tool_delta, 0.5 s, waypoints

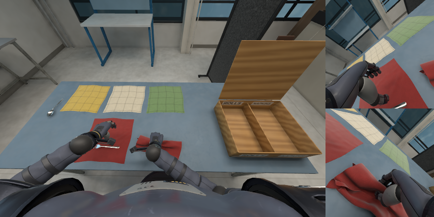R -53 698 230, 0 100 2, 1 -2 100, 7, tips 16 39 122, 21 61 125, 4 61 124, -12 59 122, -27 60 110. L -295 602 253, 0 99 10, -1 10 -99, 63, tips 15 -8 124, 21 -86 125, 4 -86 125, -12 -86 122, -27 -87 110. Base. Head 0 54. Camera 715, 0 81 58, 100 0 0

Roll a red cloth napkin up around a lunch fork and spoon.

R500503486500500500493t500506498i500494498m500499499r500498500l500499500 L500500500500500500501t500500500i500500500m500500500r500500500l499496499 B500500500 E500500
